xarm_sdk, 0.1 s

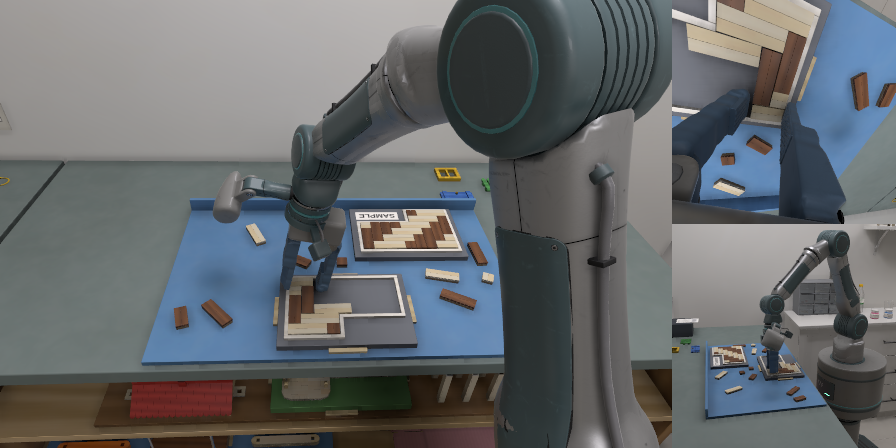R 509 129 45, 5 20 -98, 26 95 20, 43. Base. Camera -37 245 597, 75 -26 -61, -30 -95 4
arm.set_servo_cartesian([509.2, 129.3, 45.1, 168.3, 0.0, 164.8])
arm.set_gripper_position(406)
base.move(0.0, 0.0, 0.0)

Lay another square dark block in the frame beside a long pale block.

arm.set_servo_cartesian([509.2, 129.2, 45.2, 168.3, 0.1, 164.8])
base.move(0.0, -0.2, 0.0)
